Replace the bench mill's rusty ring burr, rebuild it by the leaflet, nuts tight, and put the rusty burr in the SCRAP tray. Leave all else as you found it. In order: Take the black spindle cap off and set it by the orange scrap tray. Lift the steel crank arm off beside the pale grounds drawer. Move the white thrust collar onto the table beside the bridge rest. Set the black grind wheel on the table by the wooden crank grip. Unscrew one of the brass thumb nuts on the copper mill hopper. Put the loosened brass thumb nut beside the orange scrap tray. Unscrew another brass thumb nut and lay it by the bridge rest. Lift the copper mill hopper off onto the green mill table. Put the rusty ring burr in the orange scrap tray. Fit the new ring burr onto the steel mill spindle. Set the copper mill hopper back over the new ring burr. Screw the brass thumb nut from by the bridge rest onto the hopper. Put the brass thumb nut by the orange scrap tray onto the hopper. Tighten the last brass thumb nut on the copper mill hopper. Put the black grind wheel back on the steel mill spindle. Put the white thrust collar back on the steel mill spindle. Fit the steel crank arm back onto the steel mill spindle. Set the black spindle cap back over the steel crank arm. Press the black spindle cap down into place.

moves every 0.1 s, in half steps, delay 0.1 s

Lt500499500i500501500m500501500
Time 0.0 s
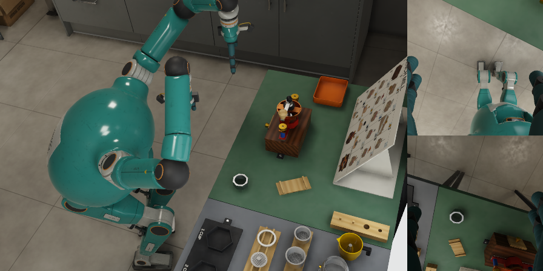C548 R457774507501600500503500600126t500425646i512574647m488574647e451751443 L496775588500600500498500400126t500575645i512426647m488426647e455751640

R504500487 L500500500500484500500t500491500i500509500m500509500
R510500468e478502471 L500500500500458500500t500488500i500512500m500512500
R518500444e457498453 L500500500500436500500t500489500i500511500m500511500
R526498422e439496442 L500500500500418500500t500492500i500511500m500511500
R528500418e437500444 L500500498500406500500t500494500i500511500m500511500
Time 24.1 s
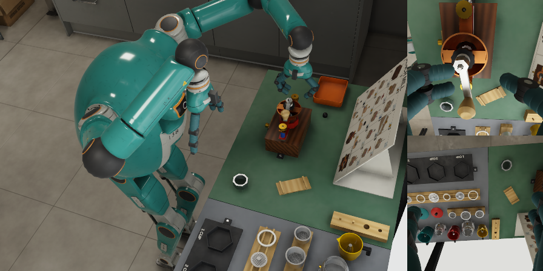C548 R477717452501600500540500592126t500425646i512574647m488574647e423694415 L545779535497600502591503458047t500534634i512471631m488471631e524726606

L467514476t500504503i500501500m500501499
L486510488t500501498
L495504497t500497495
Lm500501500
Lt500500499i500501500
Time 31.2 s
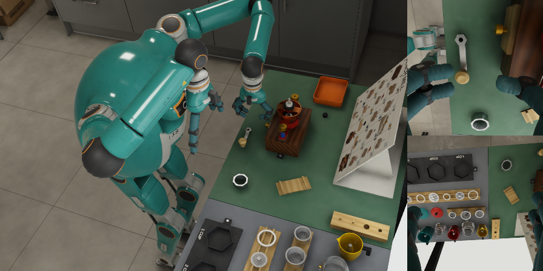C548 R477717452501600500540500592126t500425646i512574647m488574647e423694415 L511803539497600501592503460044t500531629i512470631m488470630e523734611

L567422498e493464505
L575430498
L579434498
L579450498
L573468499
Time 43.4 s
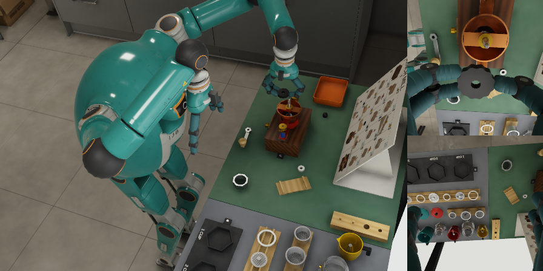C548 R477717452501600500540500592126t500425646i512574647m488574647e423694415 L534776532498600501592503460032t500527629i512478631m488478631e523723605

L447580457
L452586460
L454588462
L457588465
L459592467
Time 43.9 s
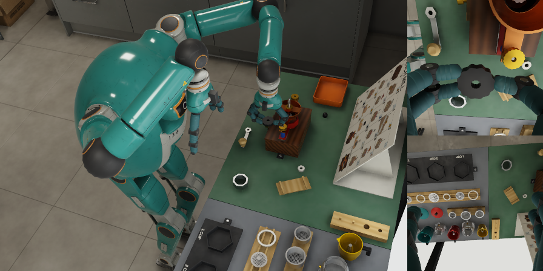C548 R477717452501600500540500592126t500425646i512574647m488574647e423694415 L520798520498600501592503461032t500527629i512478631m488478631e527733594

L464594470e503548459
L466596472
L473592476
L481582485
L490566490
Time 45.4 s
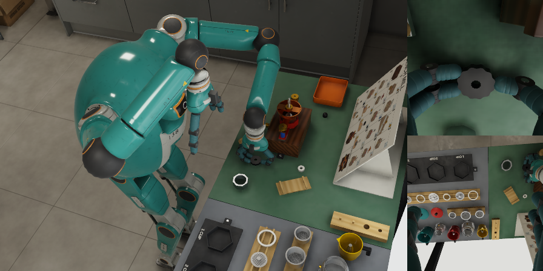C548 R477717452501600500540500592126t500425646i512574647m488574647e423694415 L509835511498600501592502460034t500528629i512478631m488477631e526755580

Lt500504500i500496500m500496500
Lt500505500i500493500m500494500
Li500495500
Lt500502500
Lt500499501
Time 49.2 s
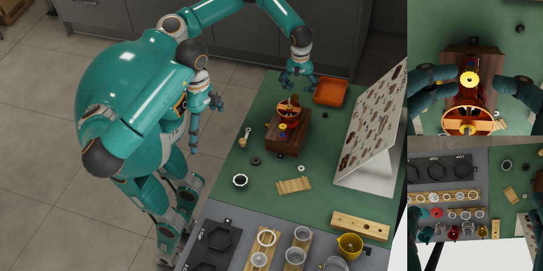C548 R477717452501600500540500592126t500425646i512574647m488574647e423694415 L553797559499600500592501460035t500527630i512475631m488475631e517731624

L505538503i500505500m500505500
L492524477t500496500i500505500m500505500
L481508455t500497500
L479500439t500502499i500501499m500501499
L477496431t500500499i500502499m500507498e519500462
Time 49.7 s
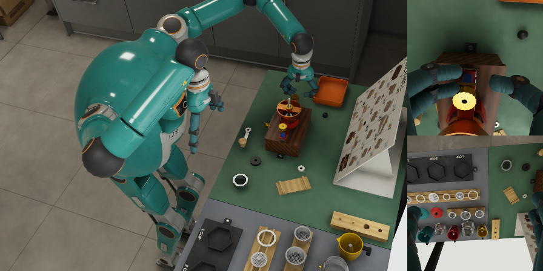C548 R477717453501600499540500592126t500425646i512574647m488574647e423694415 L552804557499600500592501460030t500523630i512479631m488473633e519735621

L471498463t500498498i500504498m500510496e507492484
L464498494t500495497i500511496m500507497
L483498530t500496498
L504500546t500496499i500505499m500503500
L511500551m500503500
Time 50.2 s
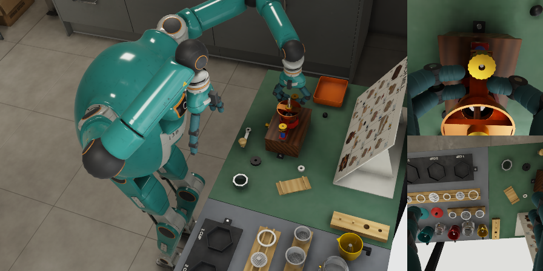C548 R477717452501600500540500592126t500425646i512574647m488574647e423694415 L546804552500600499592500460021t500521627i512483629m488483628e519733622

L505504552t500497500i500496502m500496502
L523504536t500496500m500495502
L543502514
L529498480t500500501
L498500454
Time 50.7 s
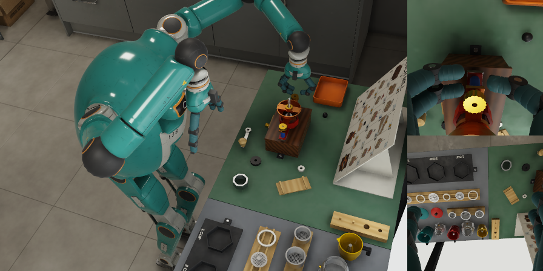C548 R477717453501600500540500592126t500425646i512574647m488574647e423694415 L553804562500600500592500460023t500521629i512480630m488480630e517733626

L481500439t500501500
L478498433m500506499
L471500463m500508498
L466502494i500507499m500503499
L483502530i500505499
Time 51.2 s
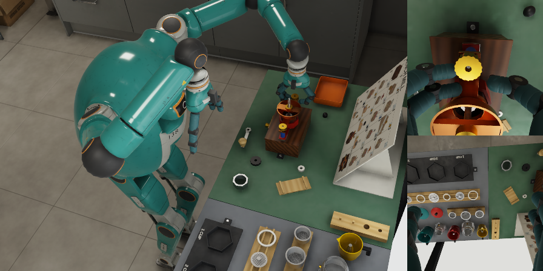C548 R477717452501600500540500592126t500425646i512574647m488574647e423694415 L548804550500600500592500460027t500522629i512476631m488479631e520735619

L504500546i500502500
L509500547m500499500
L507502548t500496499
L525502534t500494498i500499500
L547500512t500494498e506496489
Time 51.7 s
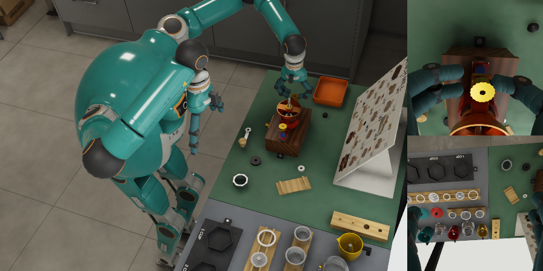C548 R477717452501600500540500592126t500425646i512574647m488574647e423694415 L548804560500600500592500460028t500525631i512480631m488480630e516733627

L529500480t500499499e515498473
L498500454t500501500
L481500440m500501500
L478498433m500507499
L471500463m500509498
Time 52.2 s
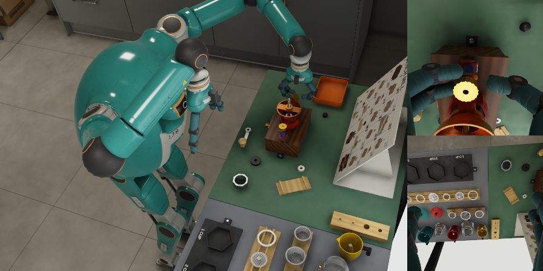C548 R477717453501600499540500592126t500425646i512574647m488574647e423694415 L551804555499600500592501460029t500521629i512478631m488473632e519734621

L464500494i500507498m500504499
L483500530i500506498m500501500
L506500546i500502499m500499500
L509500547
L505502548
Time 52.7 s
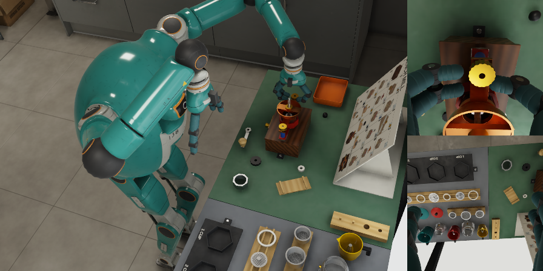C548 R477717452501600500540500592126t500425646i512574647m488574647e423694415 L547803555500600499592499460027t500525630i512480630m488481630e518733623

L524502532t500494498
L547500512
L529502480t500498500i500499501
L498502456t500500501
L481498439
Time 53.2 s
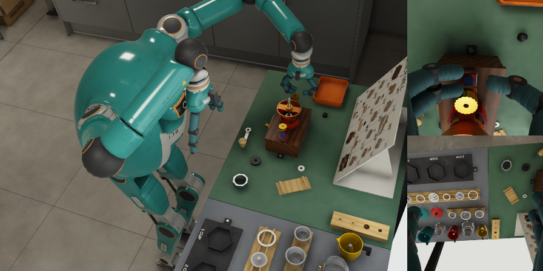C548 R477717452501600500540500592126t500425646i512574647m488574647e423694415 L554804560499600500592501460024t500521629i512480630m488479631e517734625

L477498431t500501500m500506499
L471500463m500508498
L464502494i500508498m500503499
L483502530i500506498m500501500e485486529
L504500546i500502499
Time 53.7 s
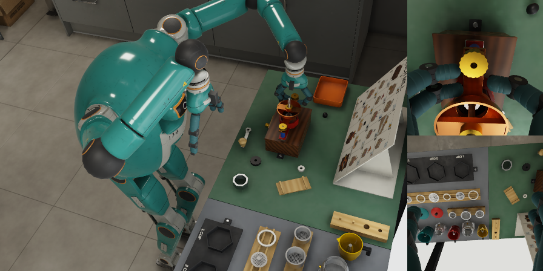C548 R477717452501600500540500592126t500425646i512574647m488574647e423694415 L546804551500600500592500460025t500521629i512478631m488480630e520735620

L509498547
L507502548t500496499i500499500
L525502534t500494498
L547500512t500495498
L529500480t500499499
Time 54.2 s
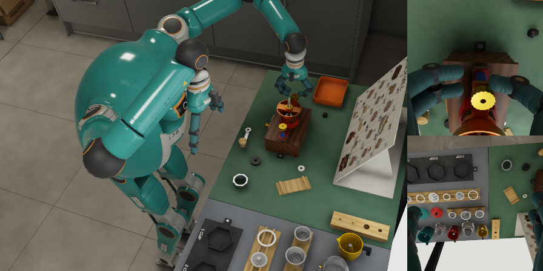C548 R477717452501600500540500592126t500425646i512574647m488574647e423694415 L550804562500600500592500460025t500522630i512480630m488480631e516732627

L498500454
L481498439
L478498433
L471500463i500501500m500508497
L464502494i500507499m500503499
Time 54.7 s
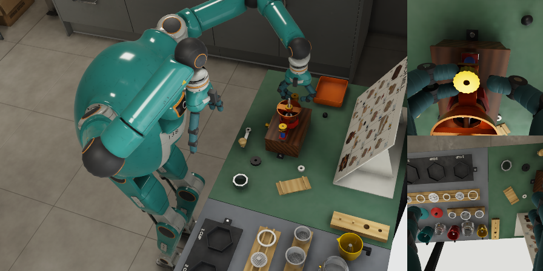C548 R477717453501600499540500592126t500425646i512574647m488574647e423694415 L550804552499600500592501460029t500521629i512473632m488478631e520734620

L483502530t500500501i500505499
L504500546i500502500m500499501
L509500547
L501504549m500499500
L496504531t500494498i500499500
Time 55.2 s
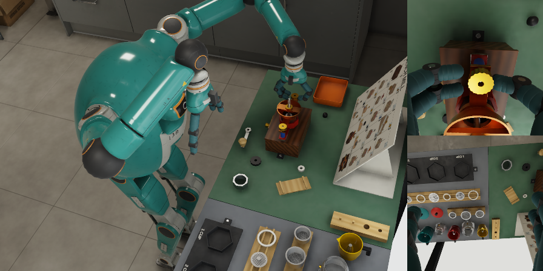C548 R477717452501600500540500592126t500425646i512574647m488574647e423694415 L548803557500600500592499460029t500526631i512480631m488480631e517733625

Lt500494498
Lt500496498
hold
L504500499t500498498
L527498503
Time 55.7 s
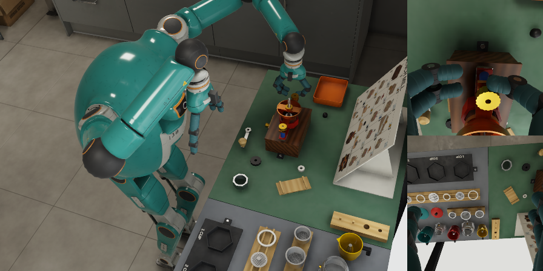C548 R477717452501600500540500592126t500425646i512574647m488574647e423694415 L547804561500600500592500460024t500521629i512479631m488479631e515733628

L549498501e511500482
L531500480t500501501e515500473
L498500456t500502501
L481500439t500502501
L477498431m500507499
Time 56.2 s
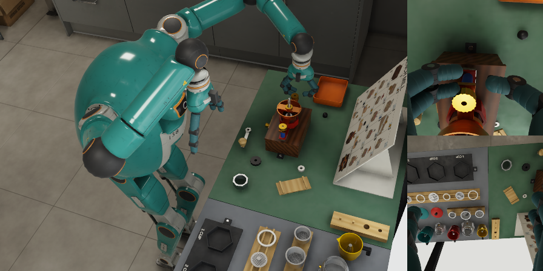C548 R477717453501600499540500592126t500425646i512574647m488574647e423694415 L553804559499600501592501460027t500520629i512479631m488473632e518733623

L469498463m500509498
L464500494i500508498m500504499
L483502530m500501499
L506500546i500502499m500499500
L509500547
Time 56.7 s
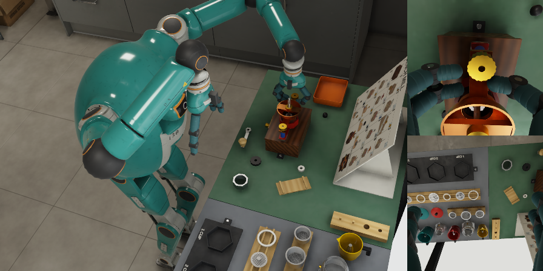C548 R477717452501600500540500592126t500425646i512574647m488574647e423694415 L546804553500600500592500460024t500522629i512480631m488481630e519734622

L505504548
L525502534t500495498
L547500512t500495498
L529500480t500499500
L498502454
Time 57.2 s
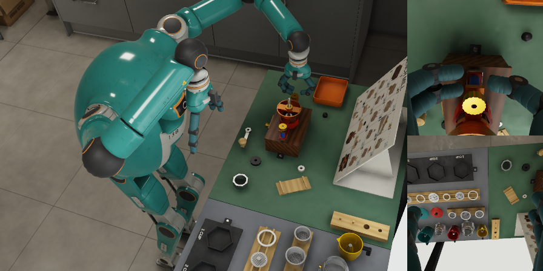C548 R477717453501600500540500592126t500425646i512574647m488574647e423694415 L553804562500600500592500460024t500521629i512480630m488480631e517733626

L483500440e518500464
L480498437m500507498
L471500465i500502500m500508498
L465502496m500503499
L483500530i500505499
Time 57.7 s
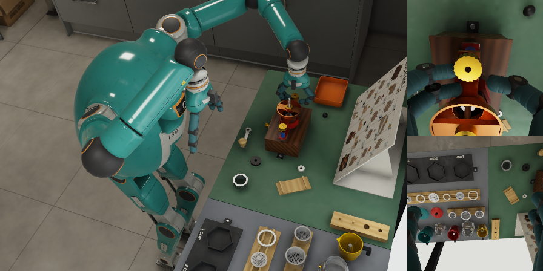C548 R477717452501600500540500592126t500425646i512574647m488574647e423694415 L547804550500600500592500460025t500521629i512478631m488480630e520734620

L504498546i500502499m500499500
L509500547i500501500
L504504546i500499500
L524504530t500495498
L547500510t500496498
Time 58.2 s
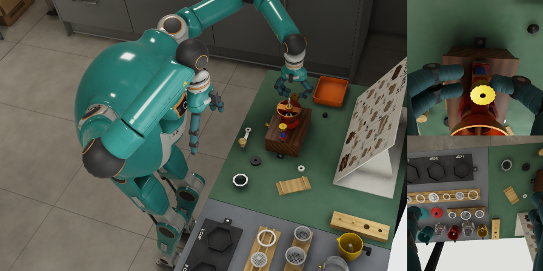C548 R477717452501600500540500592126t500425646i512574647m488574647e423694415 L548804560500600500592500461027t500524630i512480630m488480630e516732627

L531500480t500499499
L498500456t500501500
L481500440t500501501m500501500
L479498433m500507499
L471500465m500508499e507494484
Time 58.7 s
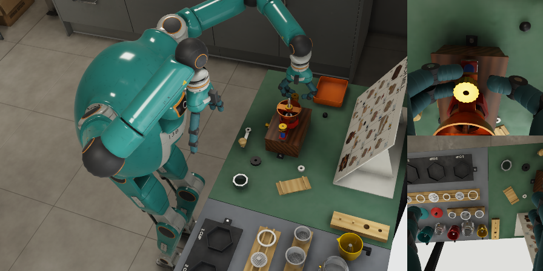C548 R477717453501600499540500592126t500425646i512574647m488574647e423694415 L551804555499600500592501460029t500521629i512478631m488474632e519734621

L465502498i500508498m500503499
L483502530
L504500546i500502500m500499500
L509500547
L502502544
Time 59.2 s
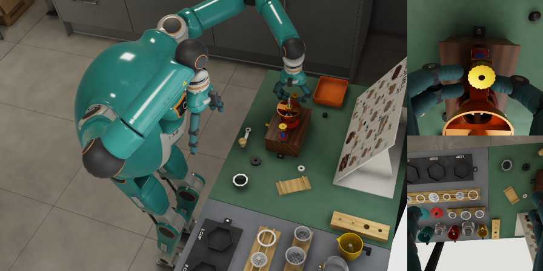C548 R477717452501600500540500592126t500425646i512574647m488574647e423694415 L547804555501600499592499460028t500525631i512480630m488480630e518733624

L510502521t500495498
L521500494t500495498
L511500474t500498499
L496500466t500501500i500499500
L492500477
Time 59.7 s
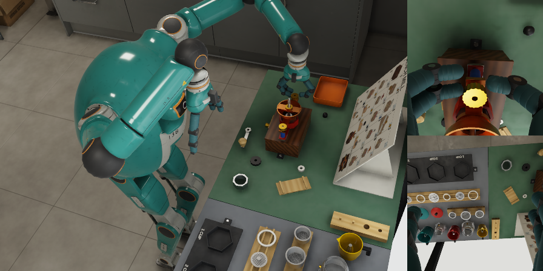C548 R477717452501600500540500592126t500425646i512574647m488574647e423694415 L550804558500600500592500460023t500520629i512480631m488480630e517733625

hold
hold
hold
L500500500500500502500t500496500i500504500m500504500
L500498500501500504500t500495500i500505500m500505500
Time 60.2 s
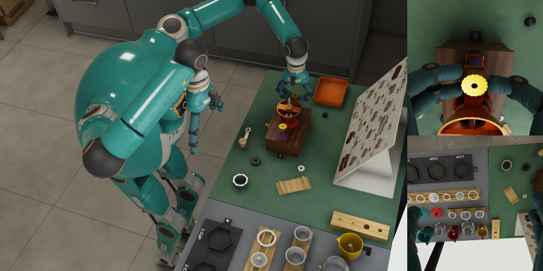C548 R477717452501600500540500592126t500425646i512574647m488574647e423694415 L549804555500600500592500460026t500522629i512479631m488479630e519734623

L500498500501500504500t500495500i500505500m500505500
L500498500t500501500i500502500m500500499
Lt500498498i500502498m500503498
Lt500494496i500505497m500505497
Lt500491495i500507496m500507497
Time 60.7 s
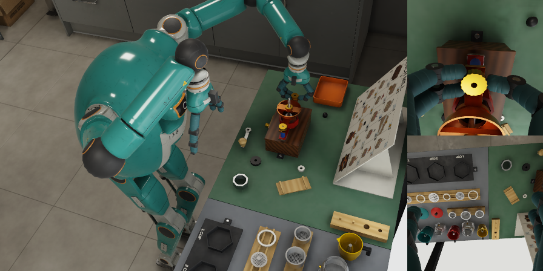C548 R477717452501600500540500592126t500425646i512574647m488574647e423694415 L549803555498600500592502460020t500520630i512483631m488482630e519734622

Li500506497
Li500507497m500507497
Lt500492497
hold
L500498500
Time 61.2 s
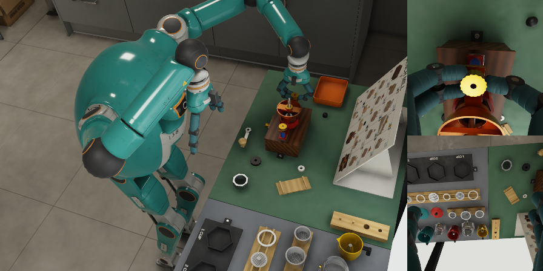C548 R477717452501600500540500592126t500425646i512574647m488574647e423694415 L549803555498600500592502460017t500518628i512484630m488483630e519734622

L500494500
L500492500
L500492500
L500492500
L500490500
